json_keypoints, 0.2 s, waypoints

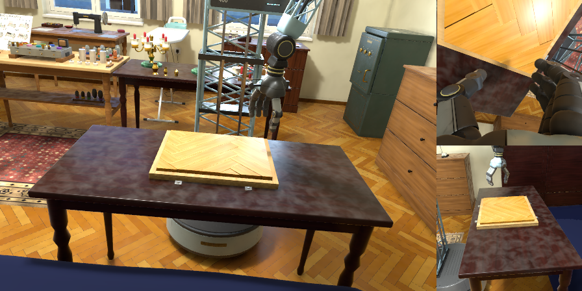R 466 148 171, -7 -4 -100, -93 -36 8, 97, tips 0 -61 176, 30 59 178, 0 59 178, -30 59 178. Camera 1653 -26 612, -90 0 -43, -4 100 8
{"arm": {"points": [474.7, 151.8, 290.9, 520.3, 168.6, 166.7, 412.1, 126.5, 175.9], "thumb": [0.0, -60.6, 176.2], "index": [30.3, 59.1, 178.1], "middle": [0.0, 59.2, 178.2], "ring": [-30.3, 59.3, 178.4]}}

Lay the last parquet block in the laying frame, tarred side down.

{"arm": {"points": [434.7, 176.1, 299.4, 484.3, 197.3, 176.6, 375.1, 149.1, 182.4], "thumb": [0.0, -62.5, 176.1], "index": [30.3, 60.4, 178.0], "middle": [0.0, 60.4, 178.1], "ring": [-30.3, 60.5, 178.3]}}
